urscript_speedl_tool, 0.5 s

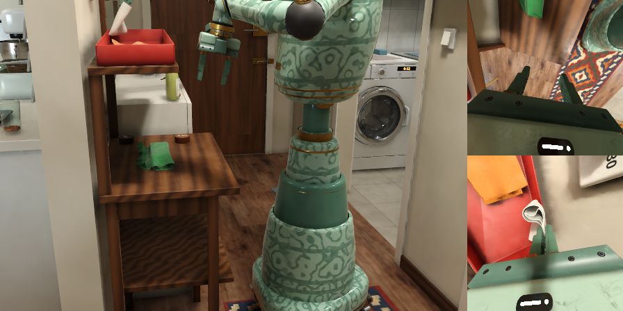R -382 40 1792, -55 78 -30, -78 -61 -16, 4. L -62 232 1405, -21 98 -4, 96 21 18, 59. Base. Camera 1324, 0 31 95, 100 0 0

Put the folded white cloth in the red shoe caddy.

speedl(in_tool([-0.009, 0.008, 0.032, 0.09, -0.02, 0.02]), a=5) # right
rq_move(255) # right
speedl(in_tool([0.000, 0.000, 0.000, 0.00, 0.00, 0.00]), a=5) # left
rq_move(119) # left
set_base([0.000, 0.000, 0.000])
